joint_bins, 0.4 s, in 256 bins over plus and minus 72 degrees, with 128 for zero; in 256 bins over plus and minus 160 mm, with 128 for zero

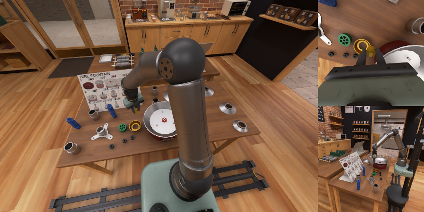R joints -13 24 18 111 -10 46 9, 455 220 142, 0 0 -100, 46 -89 0, 27. Torso joints 443. Base. Camera 8 138 710, 63 -10 -77, -16 -99 0

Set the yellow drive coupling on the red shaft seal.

142 110 125 145 136 128 119 1 128 128 128 128
